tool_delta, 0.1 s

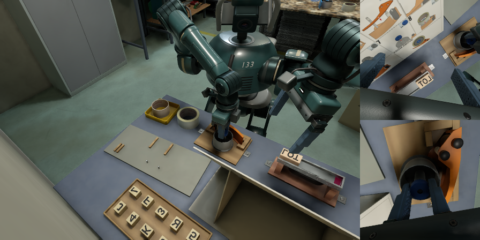R 112 583 522, 0 100 0, 55 0 83, 28. L 215 385 346, -26 96 -1, -6 0 100, 110. Base. Camera 1513, -5 70 71, 100 7 0

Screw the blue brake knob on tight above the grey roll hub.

R498501501500500503515 L500500500 B500500500
